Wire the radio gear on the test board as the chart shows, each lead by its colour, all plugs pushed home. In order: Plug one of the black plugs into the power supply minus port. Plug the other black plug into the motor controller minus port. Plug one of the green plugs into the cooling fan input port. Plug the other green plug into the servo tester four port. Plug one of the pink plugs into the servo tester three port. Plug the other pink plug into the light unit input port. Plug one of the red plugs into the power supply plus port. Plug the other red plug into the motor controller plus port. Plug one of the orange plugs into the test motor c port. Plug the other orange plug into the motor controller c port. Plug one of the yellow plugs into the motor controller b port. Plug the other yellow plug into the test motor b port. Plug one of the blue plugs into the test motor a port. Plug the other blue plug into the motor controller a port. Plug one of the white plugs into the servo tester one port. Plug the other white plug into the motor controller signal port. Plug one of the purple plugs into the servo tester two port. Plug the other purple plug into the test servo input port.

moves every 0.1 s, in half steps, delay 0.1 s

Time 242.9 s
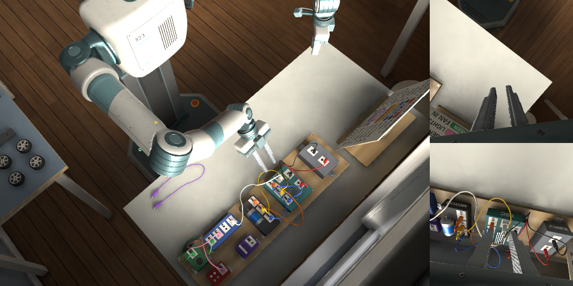C567 R521866379537587466567501574034e451760352 L570848487500600500504500600021e557769571

R388474487529454543500
R392480486528452545500e417452454
R392484486526452546500e424486456
R394488485522452547500e439502464
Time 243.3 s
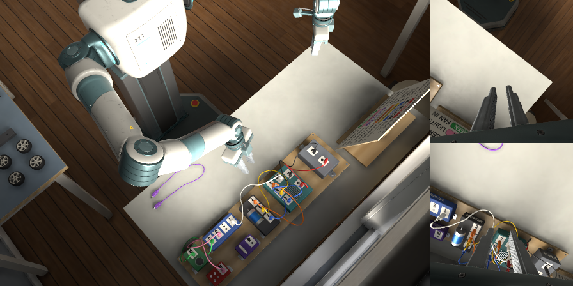C567 R503862377520597488544502590034e436748343 L570847487500600500504500600021e557769571

R391494484519452551500e463510477
R391500482515452552500e486512490
R389504485512452553500e501516497
R389508485508452554500e507540496
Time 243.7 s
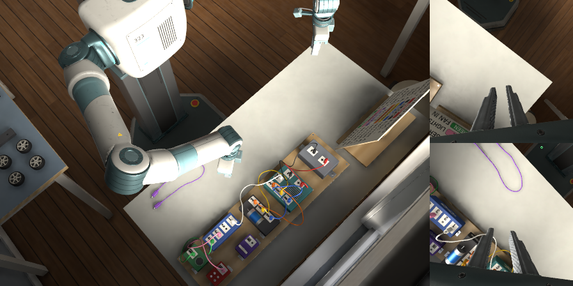C567 R485861374493600500517501599034e427748338 L570847487500600500504500600021e557768571

R389512483503450554500e514554497
R390518480499452553500e522564501
R390522480493452553500e530566507
R392526481490452552500e533574510
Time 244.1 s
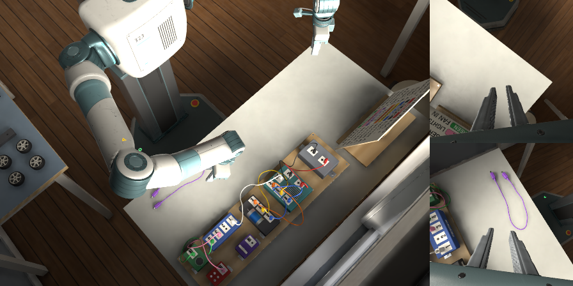C567 R466863371463593496488500599034e428755337 L570848487500600500504500600021e557769571

R392530481486452551500e542570518
R392538480483452550500e551566527
R391546478480452547500e556560534
R393554477479454543500
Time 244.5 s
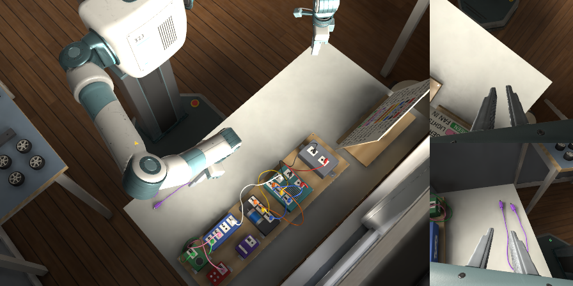C567 R448869367442577475461500592034e434766339 L570848487500600500504500600021e557769571

R401562476479462537500
R413570474482470529500
R436564479487480519500
R457552485492488509500
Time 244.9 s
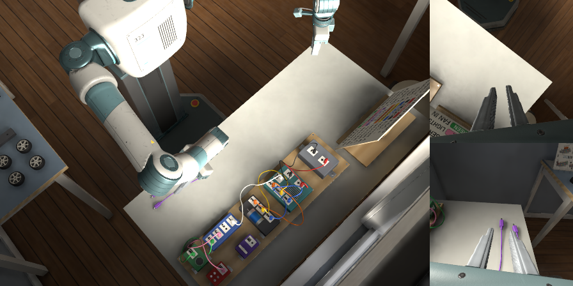C567 R432880363435560454442500581034e441778344 L570848487500600500504500600021e557768571

R478532491497494503500
hold
R496504499
hold
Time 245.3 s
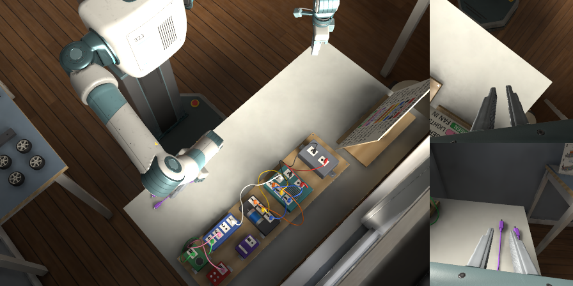C567 R429886361435557450439500579034e442785346 L570848487500600500504500600021e557768571

hold
R487504492500498500492
R473508482
R459516472500496500500
R451522466500494500500e447526469
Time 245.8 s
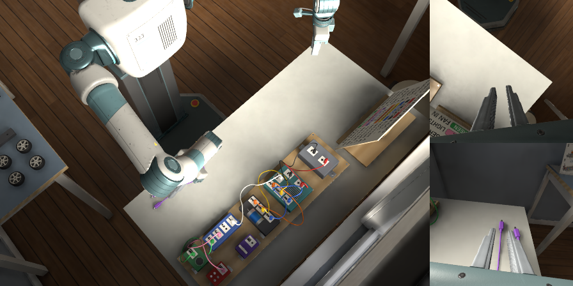C567 R427886360436557449438500578026e441785345 L570848487500600500504500600021e557768571

R451530466499494498500e444536470
R456532469
R469530477499496498500
R480524486
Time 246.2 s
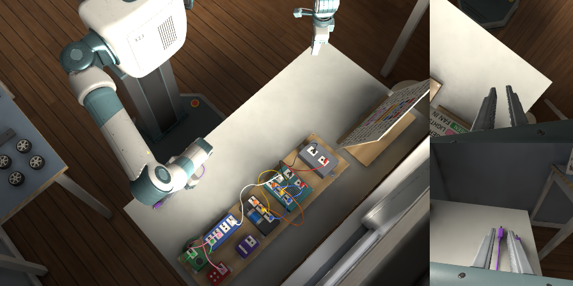C567 R419891355437557448436500577026e433790341 L570847487500600500504500600021e557769571

hold
R493506498500500500500
hold
hold
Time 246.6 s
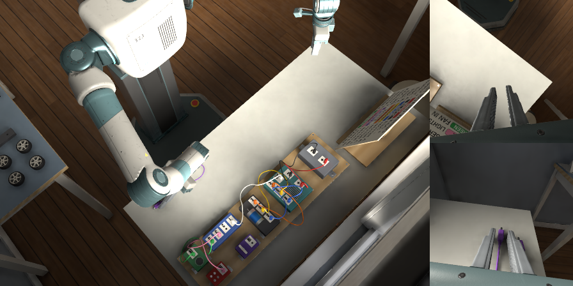C567 R417894353438557447435500576026e431792340 L570848487500600500504500600021e557769571

hold
hold
R498500501500500500474
hold
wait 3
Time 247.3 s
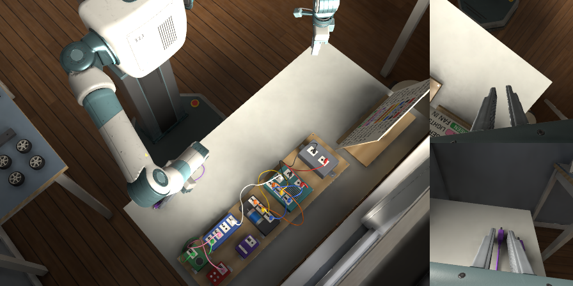C567 R417894353438557447435500576015e431792340 L570848487500600500504500600021e557769571

hold
R500488500501502497500
R500468500504506494500
R509442497509516489500
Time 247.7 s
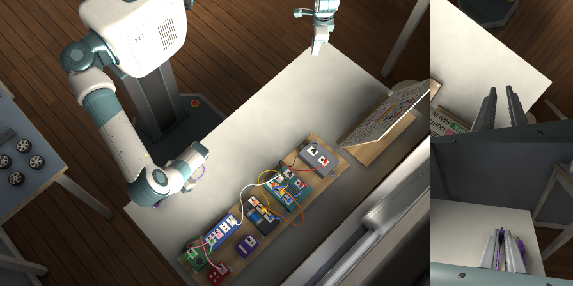C567 R417893353438558447435500576012e431792340 L570848487500600500504500600021e557769571

R521420493514530480500
R539414489518544471500e401412445
R550422485520554466500e380430445
R559438482519560462500e382450456
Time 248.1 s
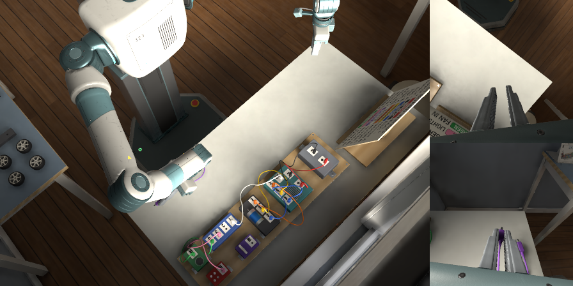C567 R422881352438570464451501587012e421779333 L570848487500600500504500600021e557769571

R564452478514562459500
R571462478509564459500
R573472480506564456500
R575476479502562455500
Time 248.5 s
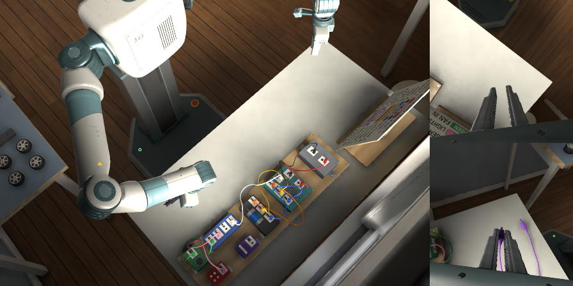C567 R433873348448585492486500599012e403771327 L570848487500600500504500600021e557768571

R576478476499560452500
R578478474493558449500
R581478471490554446500
R586476467485548444500e437492496
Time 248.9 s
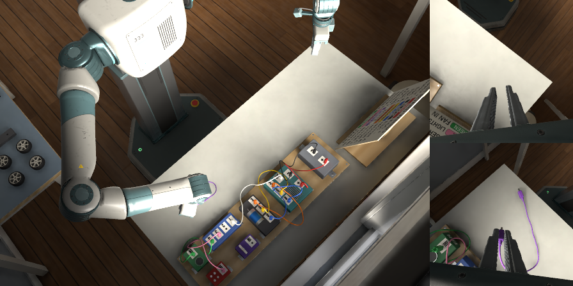C567 R447869344473596505521501598012e391769325 L570848487500600500504500600021e557768571

R588474462480542441500e442494496
R590474459475534439500e444500498
R590474455470526436500e449510498
R590488455468518435500
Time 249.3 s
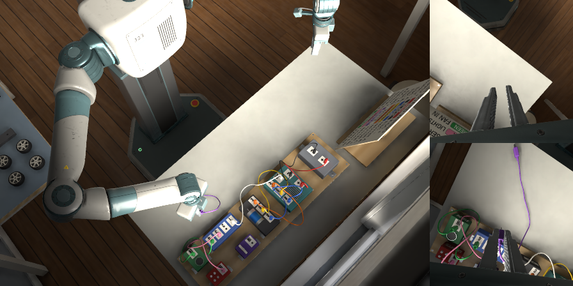C567 R462865337507600496545501589012e380768324 L570847487500600500504500600021e557768571

R592500452465514434500
R581526458468510441500
R565556468473506452500
R542572482481504468500
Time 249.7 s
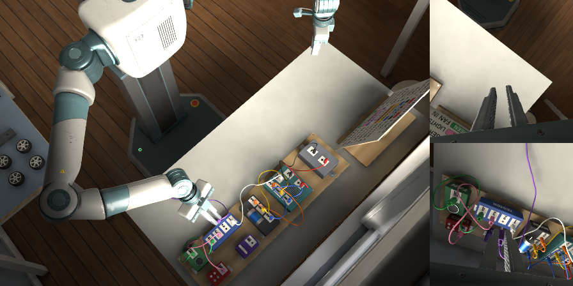C567 R477867329540588475553500585012e374775324 L570847487500600500504500600021e557769571

R522568490487502481500
R508550497
hold
hold
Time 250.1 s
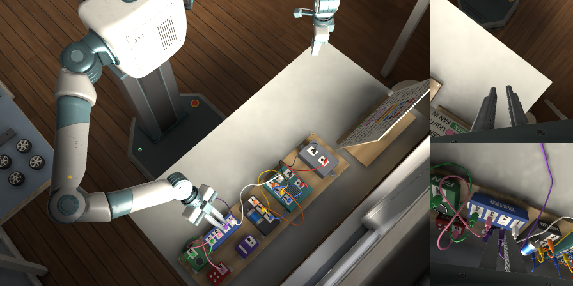C567 R482877327549582469554500584012e374787326 L570848487500600500504500600021e557769571

hold
hold
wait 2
R498502501
R497506503
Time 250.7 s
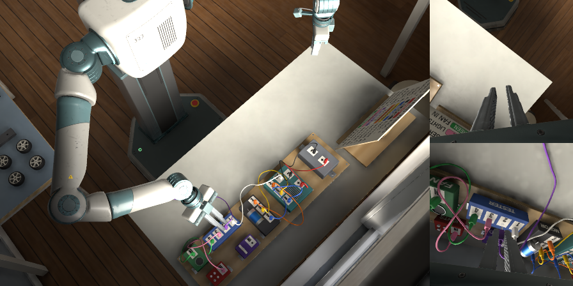C567 R482878327549581469554500584012e374788326 L570848487500600500504500600021e557769571

R497510503
R498512501
R498512501
R498512501
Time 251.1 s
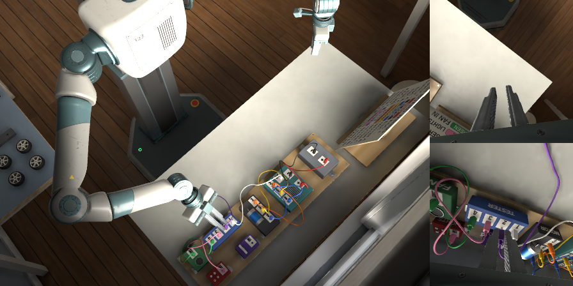C567 R482880328549581469554500584012e374790326 L570848487500600500504500600021e557769571

R498512501
R496516501
R496518501
R496520501
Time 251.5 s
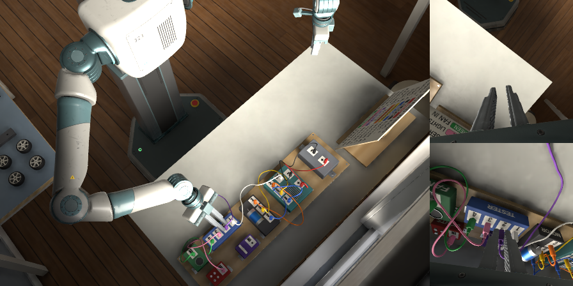C567 R482881328549581468554500584012e375791326 L570847487500600500504500600021e557769571

R496522501503500501500
R496526501
R498530501
R497500499500500500500
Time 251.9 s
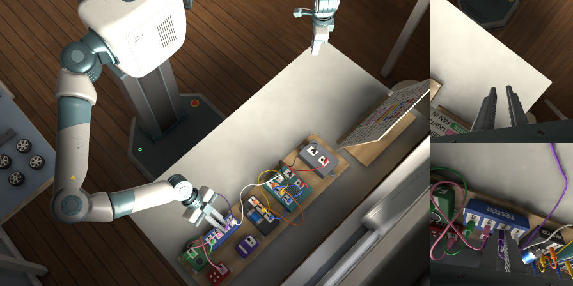C567 R482883328550580468554500584012e374792327 L570848487500600500504500600021e557769570

R498500501501500502500
hold
R498500501
hold
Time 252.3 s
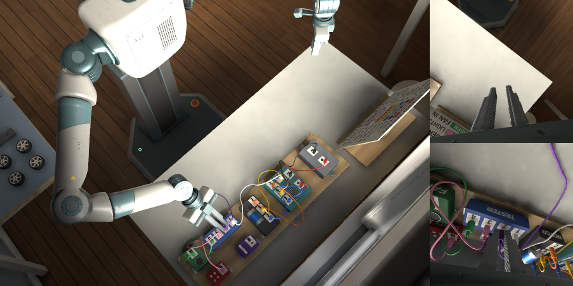C567 R482883328550581468554500584012e374792327 L570848487500600500504500600021e557769570

hold
R498500501503500501500
hold
hold
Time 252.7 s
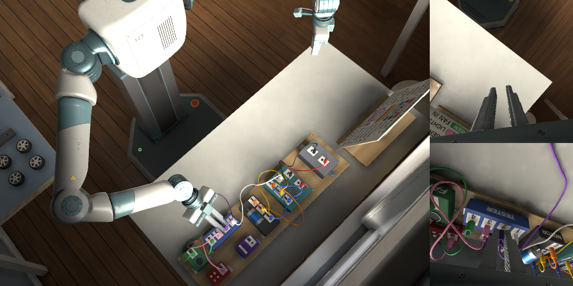C567 R482883327549581469554500584012e375792327 L570847487500600500504500600021e557769571

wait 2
R498500501500500500510
hold
R498500501
hold
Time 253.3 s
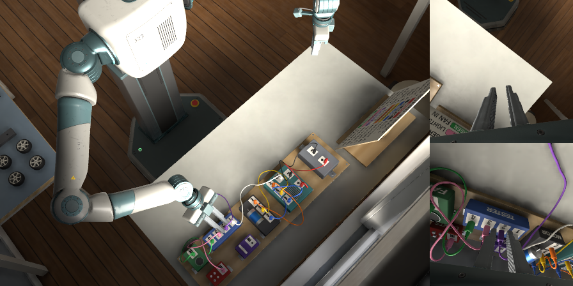C567 R482883328549581469554500584022e375792326 L570848487500600500504500600021e557769571

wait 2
R491484505
R482466510
R467438520
R455416528501498504512
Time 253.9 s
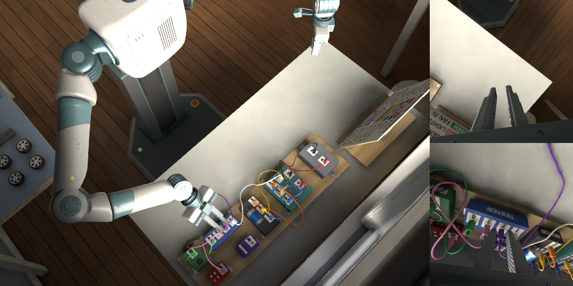C567 R481881328549581469554500584022e373791326 L570848487500600500504500600021e557769571

R439412538510496518500
R431420545520490533500
R429440545529486549500
R431456546533484561500
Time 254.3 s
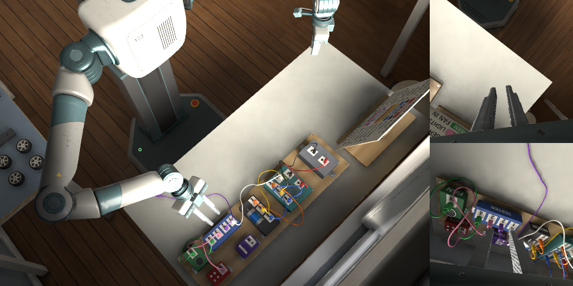C567 R472867334543586474552500585034e367780325 L570847487500600500504500600021e557769571

R435470545535484566500
R437480544536484568500e585440497
R437488544534484569500
R437496544532482569500
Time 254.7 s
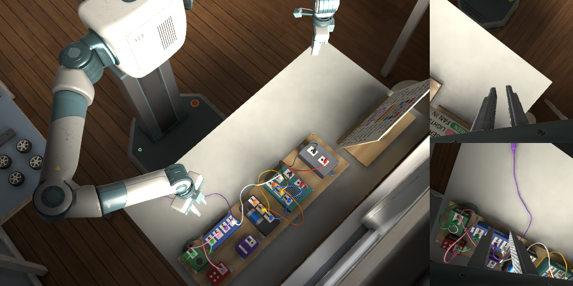C567 R461862341511599494544501590034e375767324 L570848487500600500504500600021e557768571

R437508544530482570500
R439518544528482571500
R438528542526484571500
R438538542522484571500
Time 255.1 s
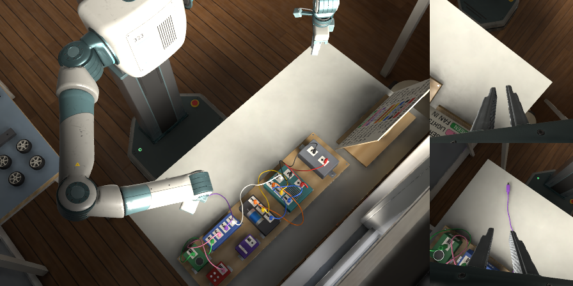C567 R450863348471595510534500594034e393766325 L570848487500600500504500600021e557768571

R436550541519484570500
R433562539518484566500
R432574536515486556500e589592540
R436580530510488543500
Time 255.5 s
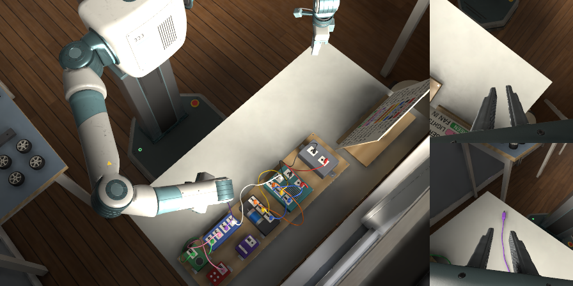C567 R440871355434573517525500597034e412778330 L570848487500600500504500600021e557768571

R450572521505492528500
R466556512
R480534504499498504500
hold
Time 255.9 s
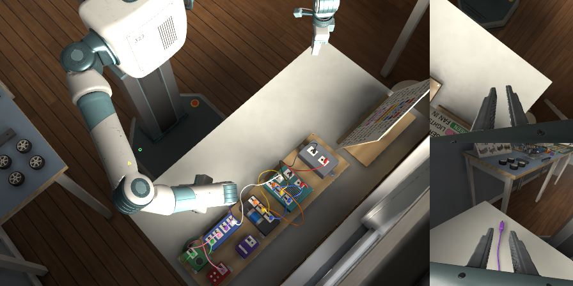C567 R431883359420558517520500598034e420791335 L570848487500600500504500600021e557769571

hold
R496500501500500500500
hold
hold
R484504503500502500492
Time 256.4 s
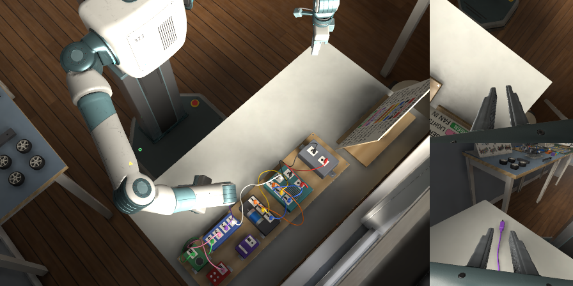C567 R430886359419557516520500598034e420792335 L570848487500600500504500600021e557769571

R469510508
R451518512500504500500
R442522515499506498500
R441528513
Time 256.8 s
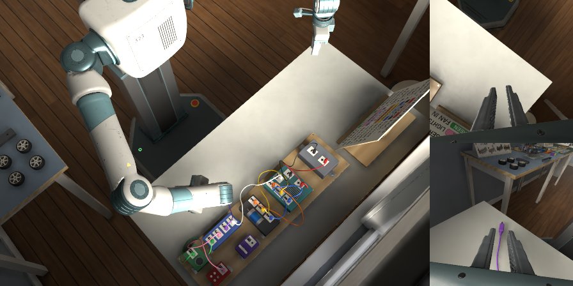C567 R426887360419557517521500598026e418793334 L570848487500600500504500600021e557769571

R449532511500504500500
R463530508
R477524506
R487514504
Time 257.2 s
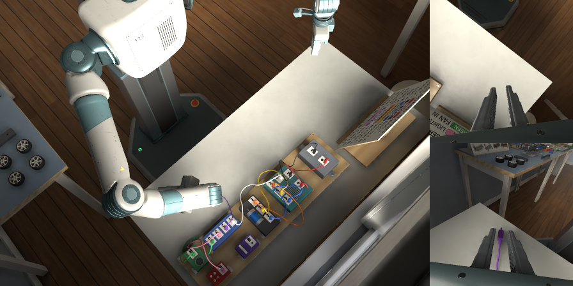C567 R418892363420557519523500597026e411796333 L570847487500600500504500600021e557769571

hold
R496502501
hold
hold
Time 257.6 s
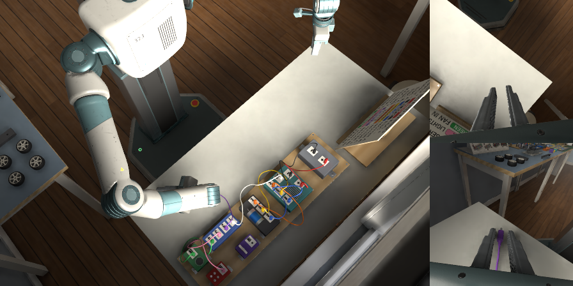C567 R416894363420557519524500597026e411797333 L570848487500600500504500600021e557769571

R498500501501500497474
hold
hold
R497498499500500500500
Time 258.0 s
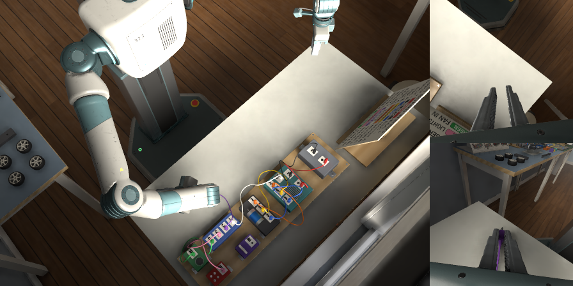C567 R417894363420557519523500597012e410797333 L570848487500600500504500600021e557769571

R497488499499502498500e503486497
R501468497498504494500
R515440493495506485500
R535416484494510475500
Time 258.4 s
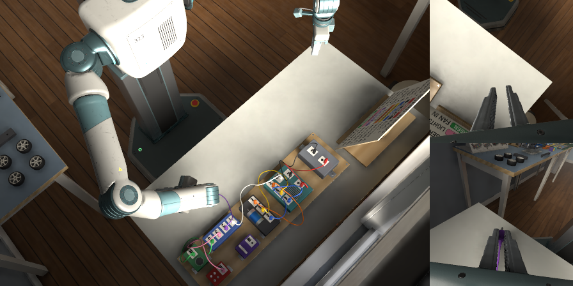C567 R417891363422559520525500597012e410795332 L570848487500600500504500600021e557769571

R559408474490514463500
R583416464487518456500
R599432456484520453500
R612448452481522451500e469438489
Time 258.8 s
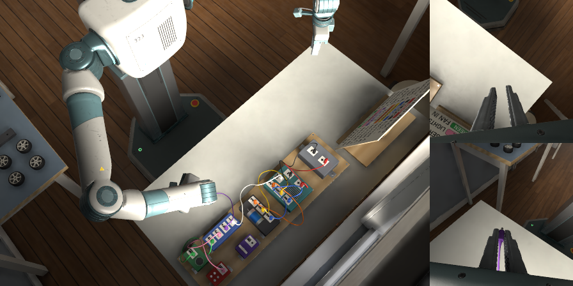C567 R428877358438576521532500595012e401781327 L570847487500600500504500600021e557769571

R617462448480522452500
R621468445479520450500
R620472443476520449500
R617474441475520449500
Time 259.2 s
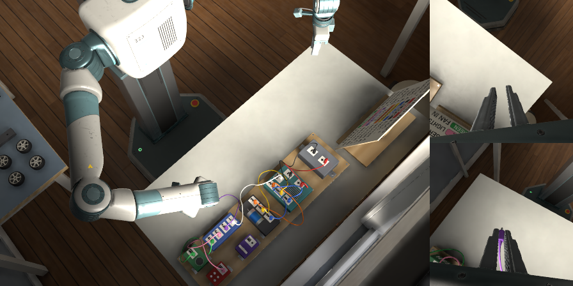C567 R448871349465592517544500590012e397772325 L570848487500600500504500600021e557769571

R617476440473520450500e489480498
R614476436471520451500e491482499
R612476433468522450500e496486499
R610478431466522450500
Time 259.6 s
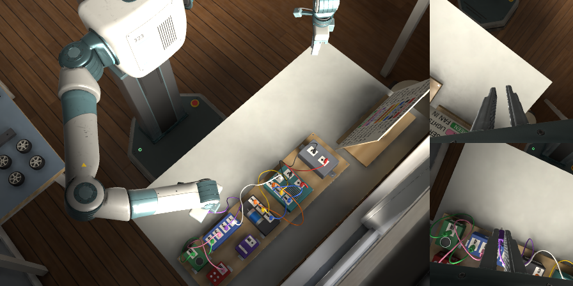C567 R468866338493600504555500584012e394768325 L570847487500600500504500600021e557768571

R609478429464522451500
R607482430463522451500
R605494429461520452500
R603512429459520455500
